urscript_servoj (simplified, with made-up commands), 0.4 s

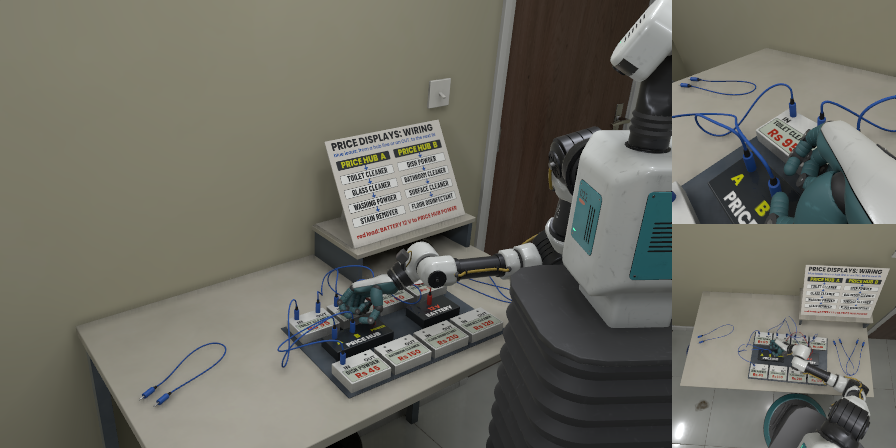R joints -17 28 109 27 -34 53, 428 -305 50, 37 55 -75, 85 -52 4, 9, tips 18 30 107, 18 64 108, 7 43 74, -10 41 64, -22 40 58. Torso joints 430. Base. Camera 559 962 899, -6 -90 -42, -100 6 2
servoj([-0.3026, 0.4898, 1.8971, 0.4757, -0.5971, 0.9317])
rq_move(232)
set_thumb([0.018, 0.030, 0.107])
set_index([0.018, 0.064, 0.108])
set_middle([0.007, 0.043, 0.074])
set_ring([-0.010, 0.041, 0.064])
set_little([-0.022, 0.040, 0.058])
set_torso([0.430])
set_base([0.000, 0.000, 0.0000])

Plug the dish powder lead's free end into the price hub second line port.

servoj([-0.3457, 0.5717, 1.9456, 0.4735, -0.5843, 1.0176])
set_thumb([0.018, 0.029, 0.107])
set_index([0.017, 0.064, 0.107])
set_ring([-0.010, 0.041, 0.065])
set_little([-0.022, 0.039, 0.059])
